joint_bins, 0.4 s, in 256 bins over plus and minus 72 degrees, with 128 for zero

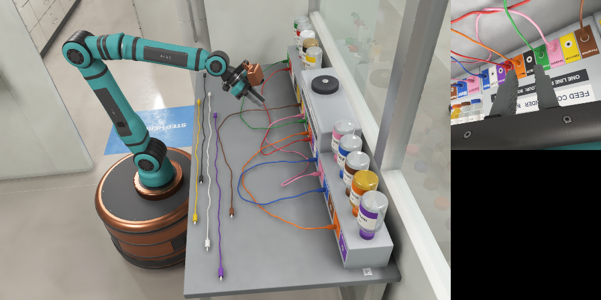R joints 3 -18 120 -16 32 22, 626 -61 144, 71 -18 -68, 25 97 1, 22. Camera 733 -1285 1031, -16 72 -68, 99 12 -11

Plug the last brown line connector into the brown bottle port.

145 129 127 113 134 150 51
